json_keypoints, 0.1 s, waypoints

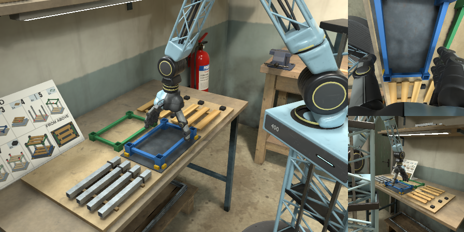R 431 -386 99, 5 -8 -100, 53 -84 9, 152, tips 0 -92 175, 30 87 178, 0 86 178, -30 87 178. Base. Camera 831 585 718, -36 -81 -47, -91 41 -2
{"arm": {"points": [424.5, -376.3, 218.2, 385.5, -313.0, 90.5, 476.4, -458.5, 106.9], "thumb": [0.0, -91.6, 175.3], "index": [30.3, 87.2, 178.2], "middle": [0.0, 85.9, 178.4], "ring": [-30.3, 87.0, 178.4]}, "base": [0.0, 0.0, 0.000]}

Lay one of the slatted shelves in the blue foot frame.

{"arm": {"points": [396.8, -372.6, 225.2, 364.7, -319.6, 93.7, 451.0, -456.8, 119.8], "thumb": [0.0, -87.6, 175.8], "index": [30.3, 79.8, 177.8], "middle": [0.0, 79.3, 178.0], "ring": [-30.3, 79.6, 178.0]}, "base": [-0.1, 0.0, 0.001]}
